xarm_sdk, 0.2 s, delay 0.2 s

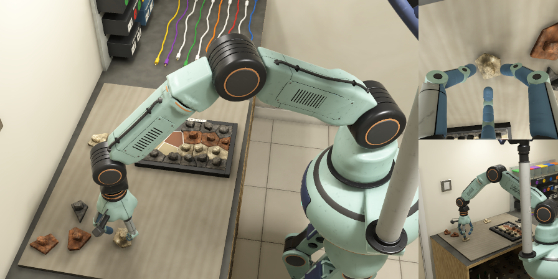R 547 224 63, 0 0 -100, 77 -64 0, 45, tips 0 -30 147, 26 16 146, -26 15 147. Base. Camera 222 876 1145, 11 -67 -73, -99 -17 1
arm.set_servo_cartesian([546.8, 223.7, 63.4, 179.9, 0.3, 50.4])
arm.set_gripper_position(267)
arm.move_thumb(0.0, -30.3, 146.6)
arm.move_index(26.2, 15.5, 146.1)
arm.move_middle(-26.1, 15.2, 146.7)
base.move(0.0, 0.0, 0.0)

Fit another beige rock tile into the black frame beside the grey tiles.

arm.set_servo_cartesian([547.9, 223.5, 54.6, 179.9, 0.1, 50.4])
arm.set_gripper_position(215)
arm.move_thumb(0.0, -25.3, 146.6)
arm.move_index(23.2, 13.5, 146.1)
arm.move_middle(-22.2, 12.2, 146.7)
base.move(-0.2, 0.1, 0.0)
